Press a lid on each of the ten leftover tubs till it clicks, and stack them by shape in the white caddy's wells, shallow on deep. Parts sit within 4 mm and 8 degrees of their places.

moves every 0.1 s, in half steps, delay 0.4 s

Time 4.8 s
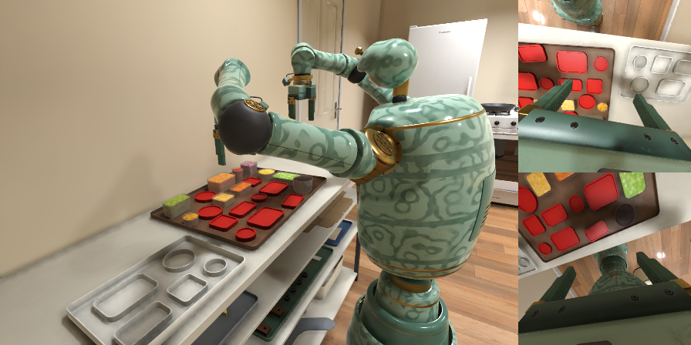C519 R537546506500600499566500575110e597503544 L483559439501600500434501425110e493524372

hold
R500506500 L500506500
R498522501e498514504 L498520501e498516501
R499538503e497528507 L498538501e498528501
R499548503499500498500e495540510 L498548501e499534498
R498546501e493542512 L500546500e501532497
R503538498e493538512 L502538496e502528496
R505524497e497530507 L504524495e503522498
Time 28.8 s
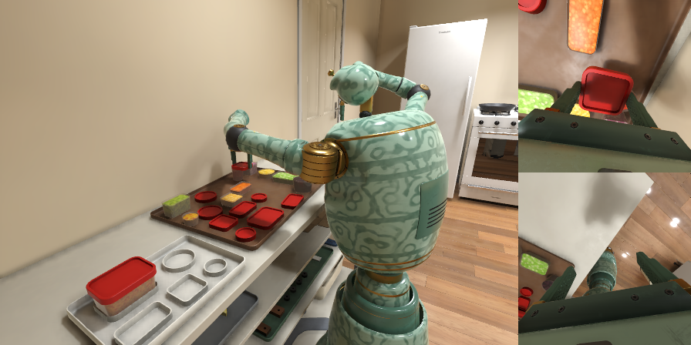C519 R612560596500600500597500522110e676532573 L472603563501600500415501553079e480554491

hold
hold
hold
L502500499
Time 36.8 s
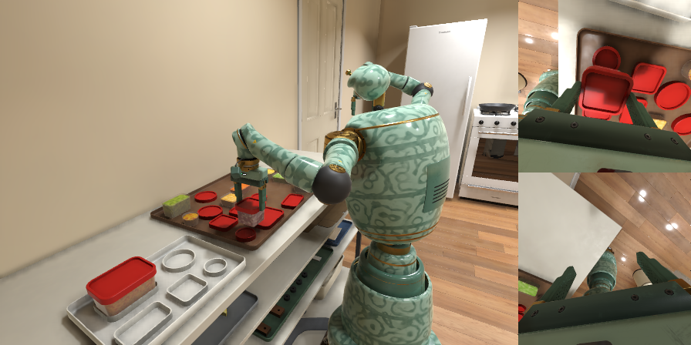C519 R637559634500600500597500523110e701532612 L490602452500600500418500557079e540566404

B494515500
B491521500
B489526500
B487531500
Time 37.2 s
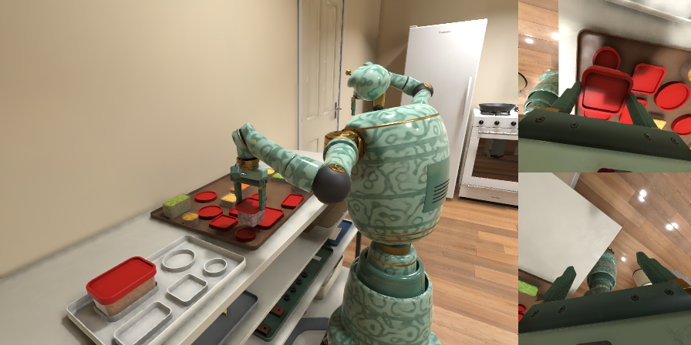C519 R637560634500600500597500523110e701532611 L489602451500600500418500557079e540566404

B485535499
B483539499
B482542500
B481544500
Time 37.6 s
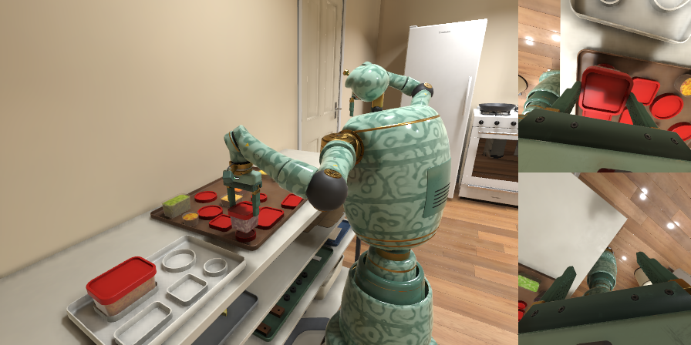C519 R632559624500600500597500523110e696532603 L484602441500600500417500557079e535566396

B481545500
B481546500
B481545499
B482543499
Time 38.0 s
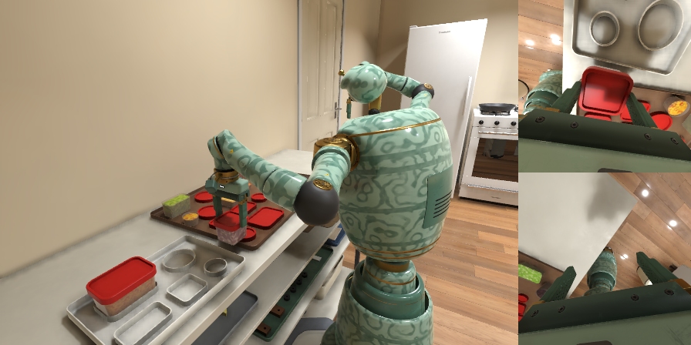C519 R623559608500600500597500523110e688532587 L475602425500600500418500557079e527566380

B483540500
B484537500
B485534500
B488529500
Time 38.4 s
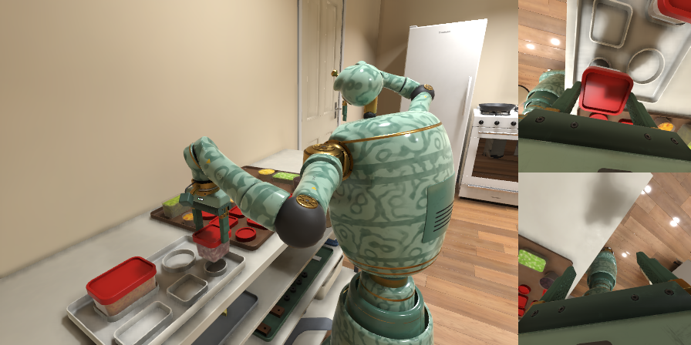C519 R613559589500600500597500522110e678532569 L465602407500600500418500557079e516566362

B490523500
L502498503 B492518500
B495512500
hold
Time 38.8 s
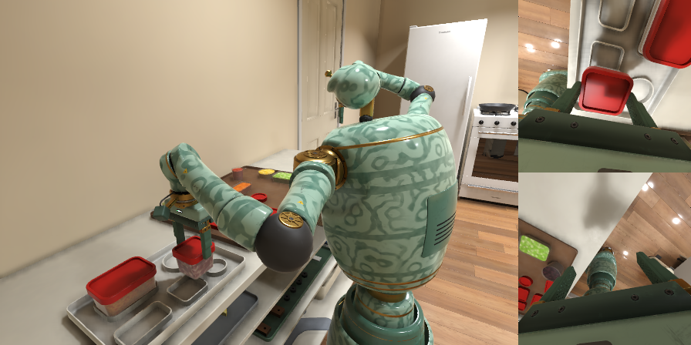C519 R604559573500600501597500522110e667532551 L456602391500600500418500557079e506566344

hold
hold
hold
hold
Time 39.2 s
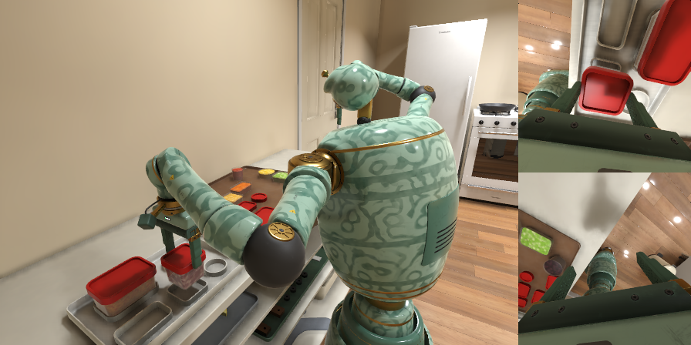C519 R601559568500600501597500522110e665532546 L453602386500600500418500557079e503566339

hold
hold
L501510494
L501524490500498500500
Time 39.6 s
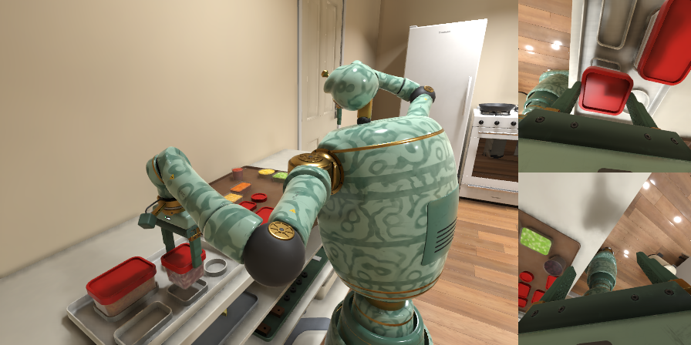C519 R601559568500600500597500522110e665532546 L453602386500600500418500557079e503566339

L500528493
L501526497
L500526500
L500524500e503520501
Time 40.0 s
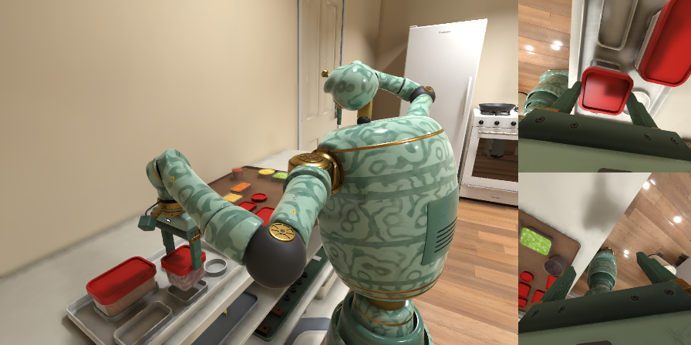C519 R601559568500600500597500522110e665532546 L453605385500600500417500556079e504568338

L502514499e501518502
L502504499
hold
hold
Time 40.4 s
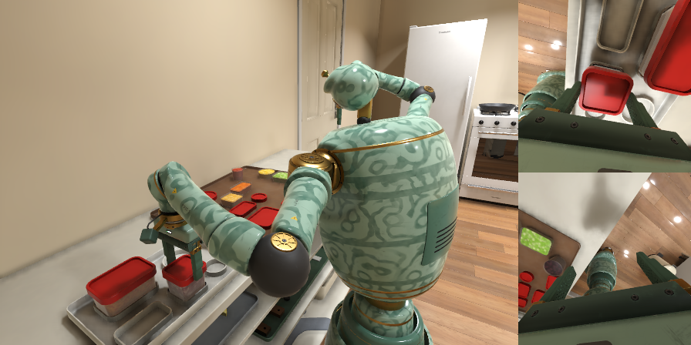C519 R601559568500600500597500522110e665532546 L453610385500600500417500556079e505570338

L500504500500500500511
hold
hold
L502500499
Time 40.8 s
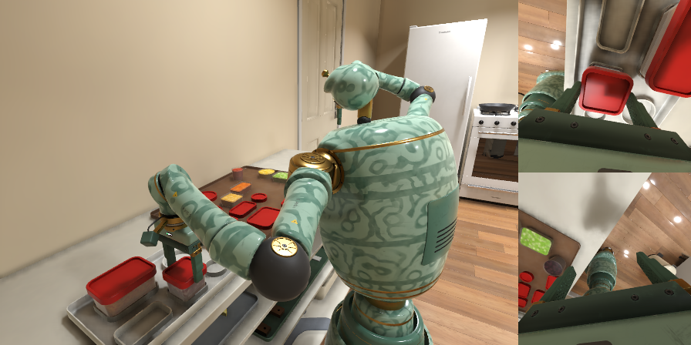C519 R601560568500600500597500522110e665532546 L453611385500600500417500556079e505573339

hold
hold
hold
hold
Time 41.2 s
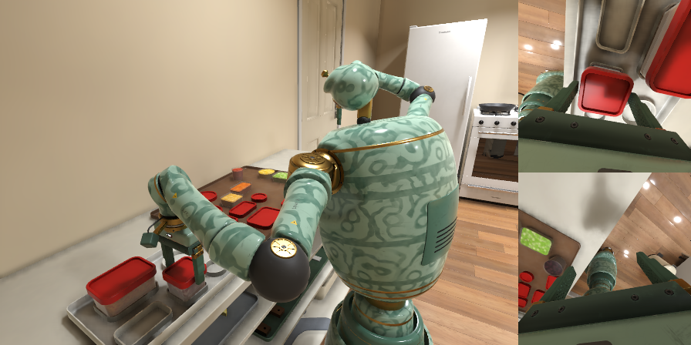C519 R601559568500600500597500522110e665532546 L453612385500600500417500556090e505573339

hold
L499498498
hold
hold
